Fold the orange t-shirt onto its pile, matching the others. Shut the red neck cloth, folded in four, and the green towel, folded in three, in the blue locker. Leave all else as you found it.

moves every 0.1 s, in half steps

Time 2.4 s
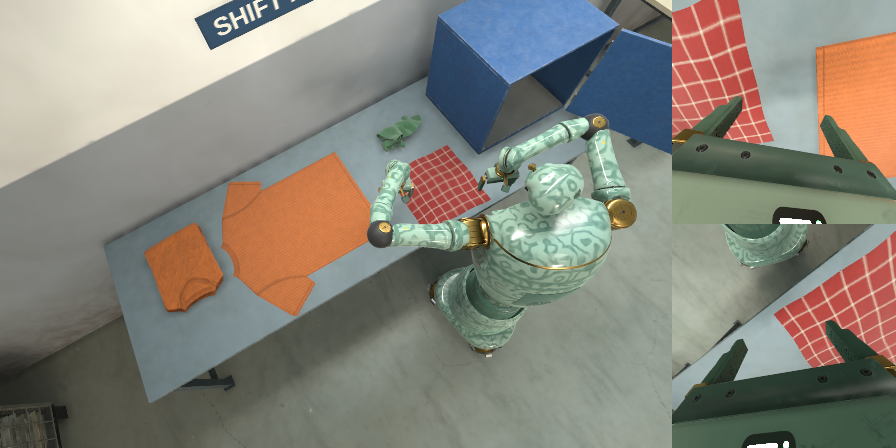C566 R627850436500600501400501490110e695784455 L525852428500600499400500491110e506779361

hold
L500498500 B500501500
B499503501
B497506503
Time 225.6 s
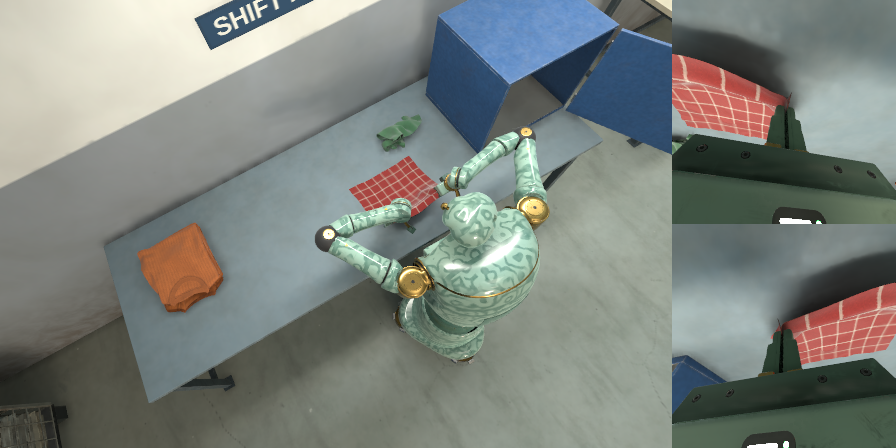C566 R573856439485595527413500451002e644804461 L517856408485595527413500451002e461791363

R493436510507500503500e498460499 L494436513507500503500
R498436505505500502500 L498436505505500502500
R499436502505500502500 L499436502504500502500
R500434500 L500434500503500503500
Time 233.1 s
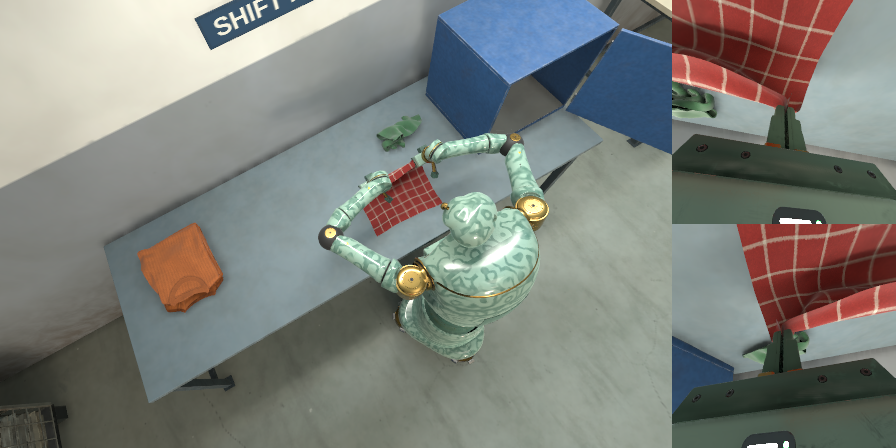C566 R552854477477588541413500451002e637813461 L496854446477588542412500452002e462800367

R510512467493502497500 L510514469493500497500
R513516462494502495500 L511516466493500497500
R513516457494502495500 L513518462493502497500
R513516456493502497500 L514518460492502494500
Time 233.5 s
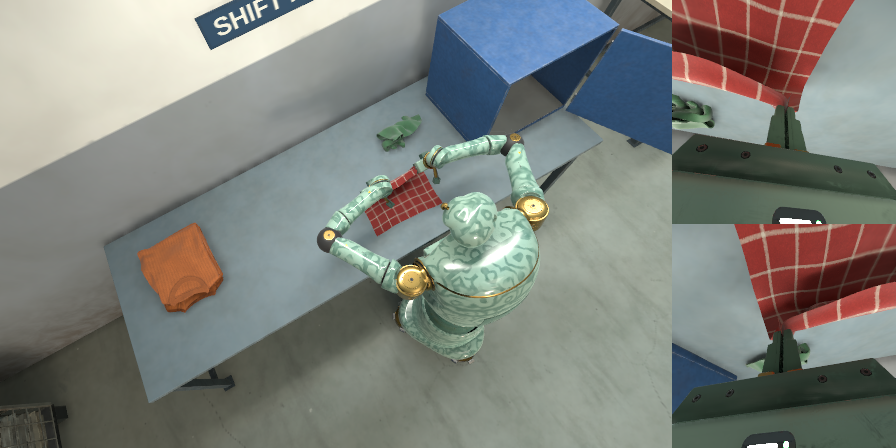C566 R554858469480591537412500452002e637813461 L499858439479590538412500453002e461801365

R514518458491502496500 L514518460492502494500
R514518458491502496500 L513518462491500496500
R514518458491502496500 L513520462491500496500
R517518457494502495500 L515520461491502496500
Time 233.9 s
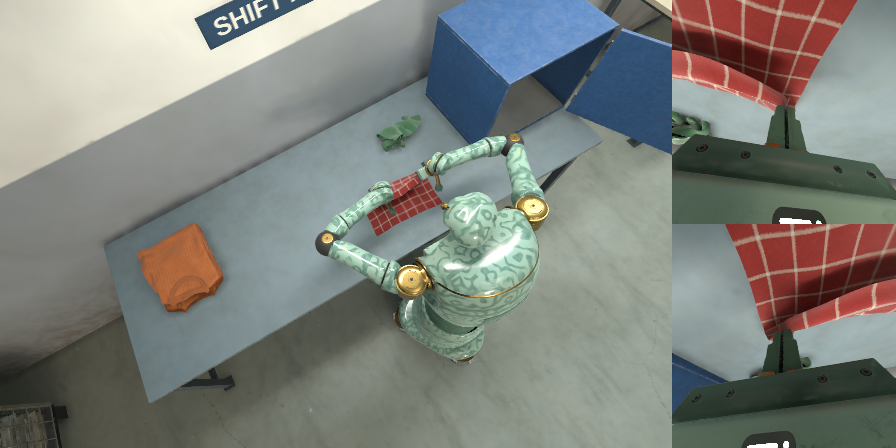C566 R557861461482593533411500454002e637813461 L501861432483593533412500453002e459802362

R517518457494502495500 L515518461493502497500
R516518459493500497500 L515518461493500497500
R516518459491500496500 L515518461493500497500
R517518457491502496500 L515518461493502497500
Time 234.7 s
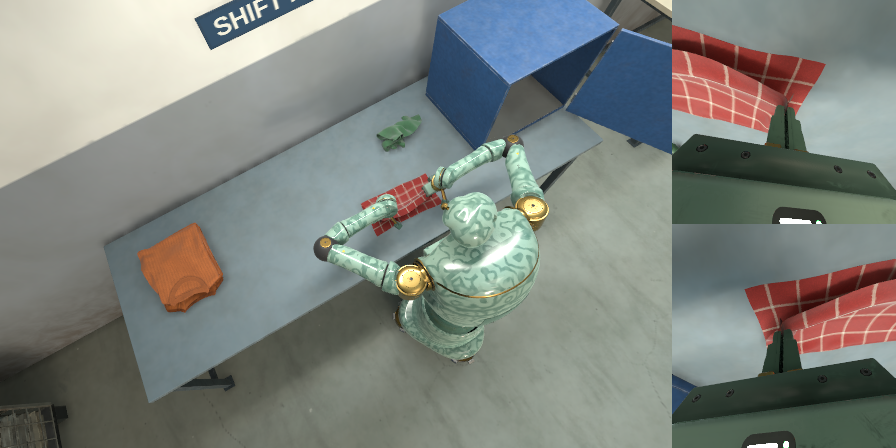C566 R565870443488597523411500455002e637815460 L508870415488597523411500455002e458804359

R517522462493502497500 L516522464493502497500
R518524464 L516524465
R517528468 L517528468
R510530483507500503500 L509532480507500503500
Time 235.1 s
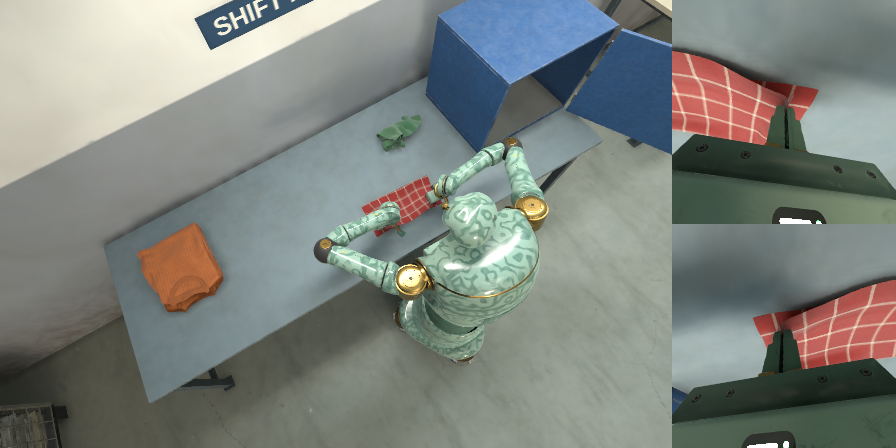C566 R568876435490597520410500456002e637819460 L512876407490598520411500455002e457808358

R502532496513500506500 L502532496513500506500
R497526503515500507500 L498526504513500506500
R496518505511500505500 L498516504511500505500
R499508502 L498508504507500503500
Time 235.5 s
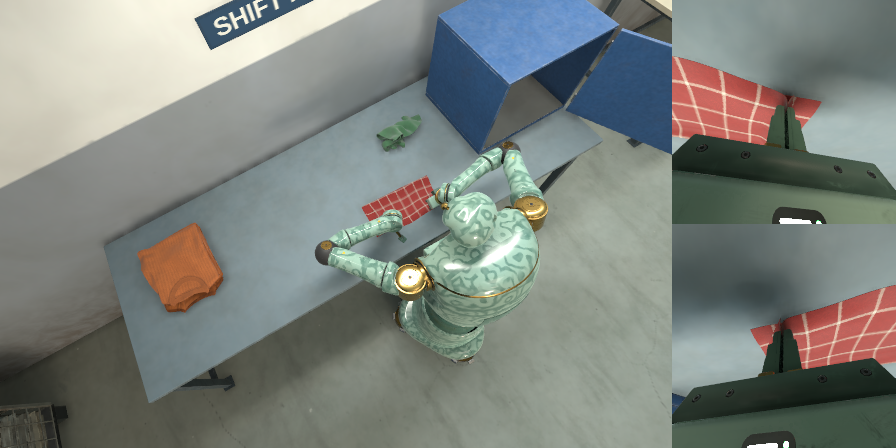C566 R568881436486595529410500456002e637824459 L512881407486595528410500455002e458813357

R500502500502500501500
hold
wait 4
R501500498 L501502498
R501502498
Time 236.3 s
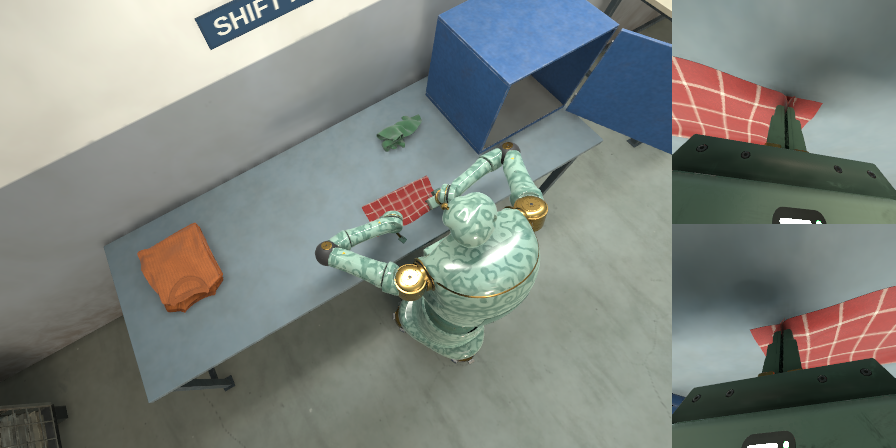C566 R568882436486595529410500456002e637824458 L512882408486595529411500455002e458813357

R500504500 L500502500
R500504500 L500504500
hold
L501504498
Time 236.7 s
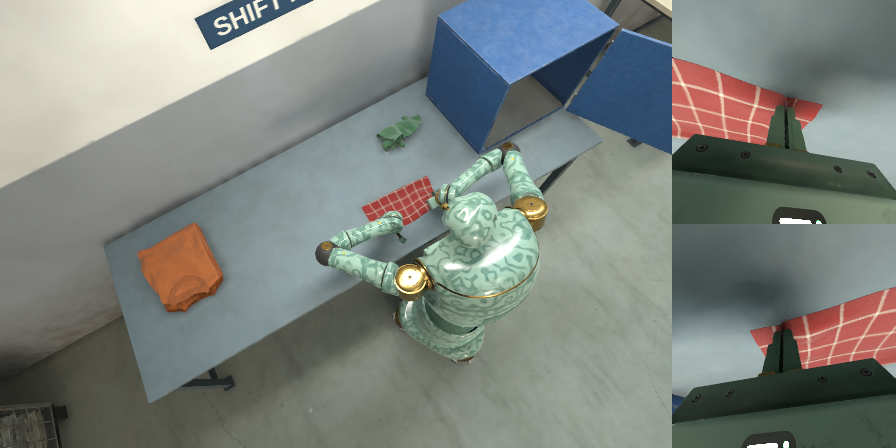C566 R568882436486594529410500456002e637825458 L512882408486595529411500455002e458814357

hold
hold
R502504501
hold
hold
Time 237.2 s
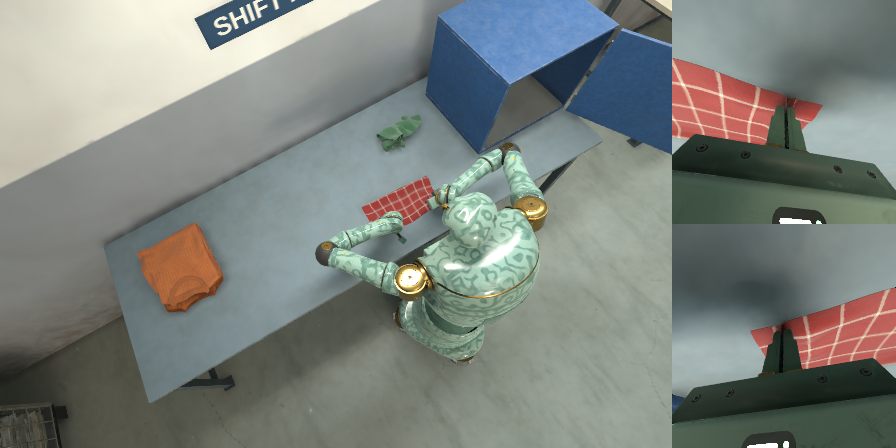C566 R568882436485594529410500455002e637825458 L512882408486594529411500455002e458814357

hold
R502502501500500500510 L497502497500500500510
R505502502 L495502496
R507502503 L495502498
R505498502500500500506 L495500498498500499506
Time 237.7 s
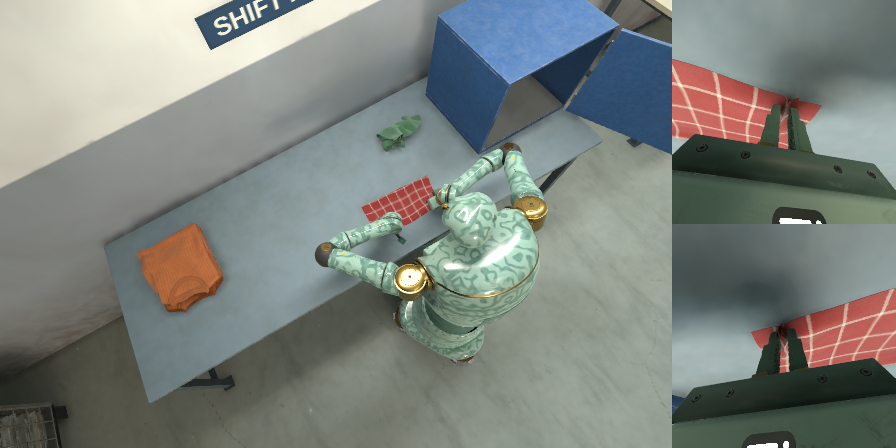C566 R569882436485594529410500455012e638825458 L511883407486594530411500455012e457814356

R505500502 L495500498
R505500502500500500506 L495500498500500500506
R506498501 L495500496
R506498501500500500506 L495500496500500500506
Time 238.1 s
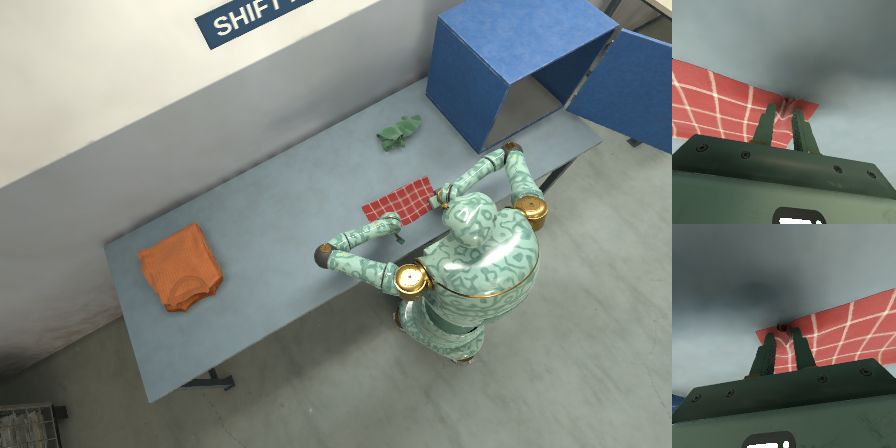C566 R570882436485595529410500455024e640825458 L510883407486595529411500455024e457814355

R505500502 L494500495
R505500502500500500506 L493500497500500500506
R505498502 L495500498
R505498502 L495500498
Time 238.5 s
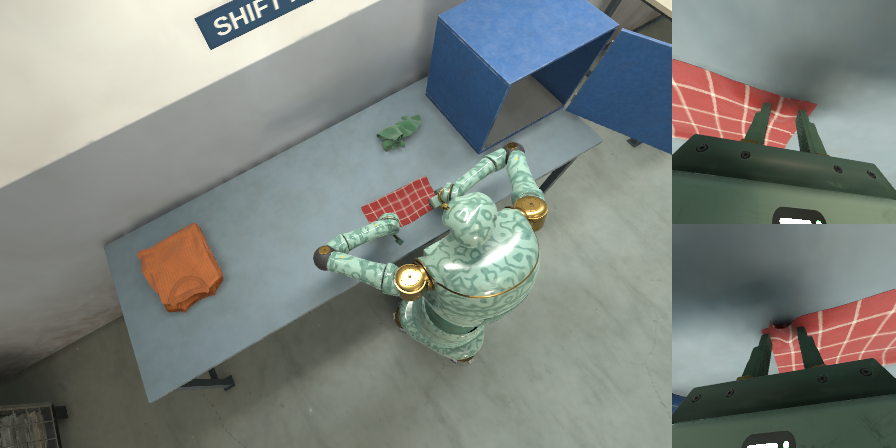C566 R571882437485595529411500455036e641825458 L508883406486595529411500455036e456814353

R504498502 L497498497
R503494499 L499494497
R501472498 L500472500
R500446500 L502446501
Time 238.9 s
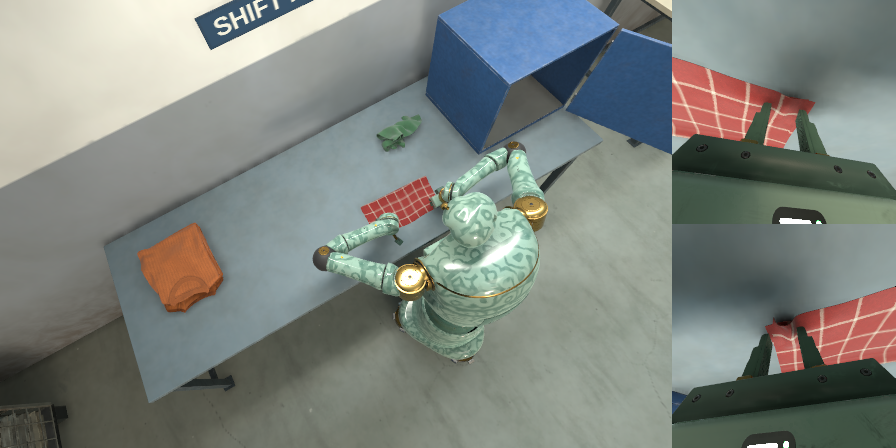C566 R572880437485594529410500455036e642823459 L508880406486595529411500455036e456812352

R501424498 L503422499
R503418499 L502414501
R503444499 L502442501
R500478500
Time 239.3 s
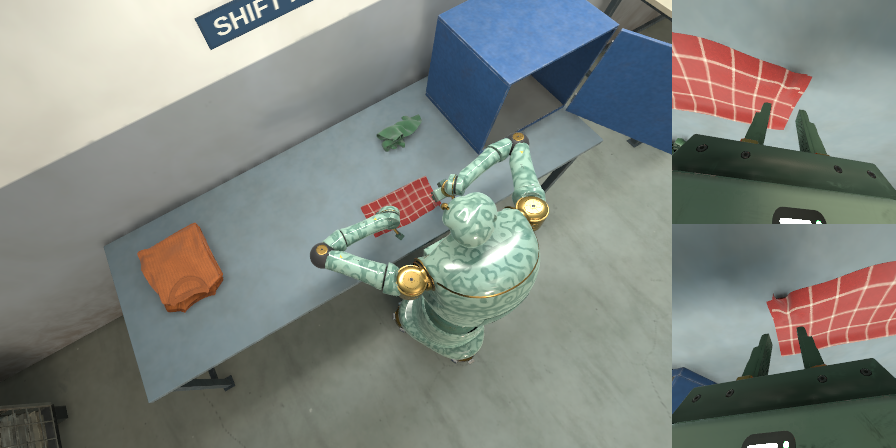C566 R572866437485594529411499455036e641811461 L508866406486595529410500455036e455802352

L500498500
hold
hold
hold
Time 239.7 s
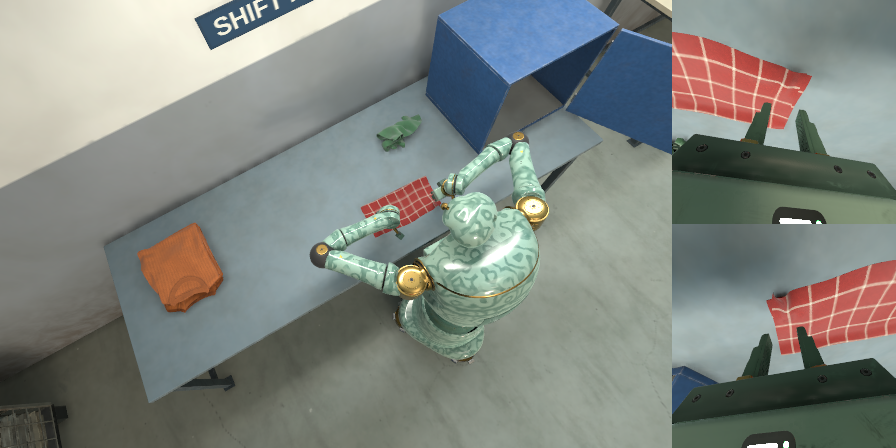C566 R572865437485595529410500455036e641811461 L508865406486595529411500455036e455802352

R498500504500494500500 L503500499
R499500508500488500500 L504500500500498500500
R496500514500482500500 L508498501500494500500
R494498519502476501500 L512498503500494500500
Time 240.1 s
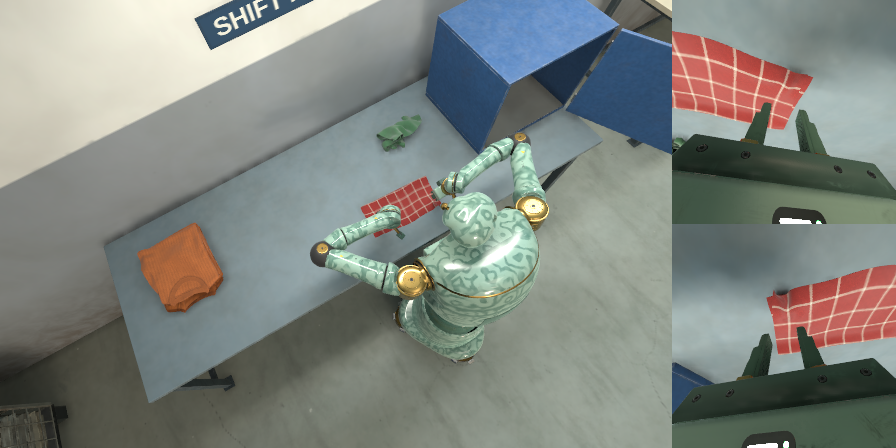C566 R571865438484595528413500450036e643812460 L509865406485595529411500454036e455802353

R492498523502470501500 L515500505502492501500
R494500524502466501500 L517500506502492501500
R494500524499466502500 L520498505500492500500
R492498523499466502500 L520498505500492500500
